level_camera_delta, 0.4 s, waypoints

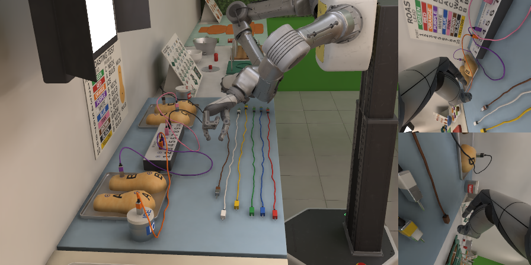R 117 739 2107, 9 59 80, -99 0 12, 12, tips 15 31 134, 17 71 136, 7 47 80, -11 43 71. L 22 665 1442, -9 76 -65, 100 5 -8, 12, tips 15 -30 134, 16 -71 135, 7 -47 80, -11 -44 71. Base. Camera 801, -2 41 91, 100 5 0

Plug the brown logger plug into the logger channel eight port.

R500505499502500499501t500500500i500499500m500500500r500500500 L501537403480505497499t500500499i500500500m500500500r500500499 B500500500
